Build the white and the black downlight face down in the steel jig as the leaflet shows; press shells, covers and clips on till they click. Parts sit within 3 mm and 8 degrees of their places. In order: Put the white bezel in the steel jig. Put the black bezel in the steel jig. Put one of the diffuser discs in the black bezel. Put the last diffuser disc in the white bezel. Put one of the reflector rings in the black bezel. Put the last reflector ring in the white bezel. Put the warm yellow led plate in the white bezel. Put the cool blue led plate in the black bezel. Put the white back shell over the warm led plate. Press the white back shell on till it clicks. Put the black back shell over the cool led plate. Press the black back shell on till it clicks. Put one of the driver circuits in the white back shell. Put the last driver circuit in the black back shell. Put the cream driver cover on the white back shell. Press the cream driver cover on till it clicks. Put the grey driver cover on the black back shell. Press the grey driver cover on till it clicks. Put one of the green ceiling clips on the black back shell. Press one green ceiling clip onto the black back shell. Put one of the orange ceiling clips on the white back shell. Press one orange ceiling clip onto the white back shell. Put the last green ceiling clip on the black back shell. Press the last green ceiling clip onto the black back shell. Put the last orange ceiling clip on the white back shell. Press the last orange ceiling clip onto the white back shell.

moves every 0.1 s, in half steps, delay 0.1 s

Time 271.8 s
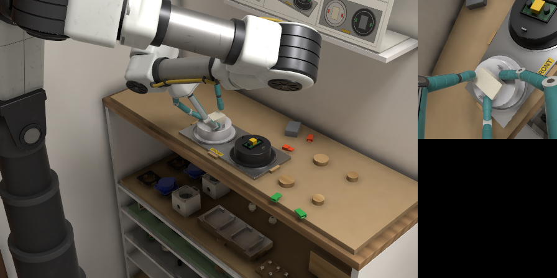C534 R498691562543582538438557446044t500472700i524514700m475515700e527609471

R505482506481500522500t500499500m500499500
R506494508472500530500i500499500
R507498510468500536500t500506500i494497500m505497500
R508498512465500540500t500513500i490494500m510494500
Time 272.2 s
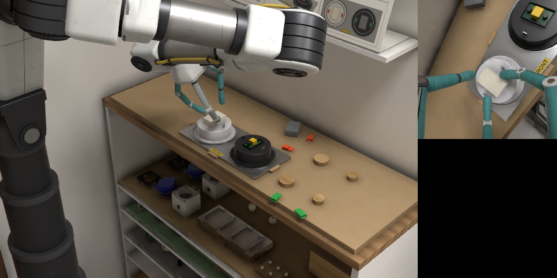C534 R499687562534589529432545442045t500472700i525514700m475515700e529602472

R507498510467500539500t500513500i489494500m511494500
R507496510469500538500t500506500i495497500m504497500
R503498507474502534500t500503500i496497500m505497500e502466528
R501498508478502525500t500507498i492495497m509495497e500478524
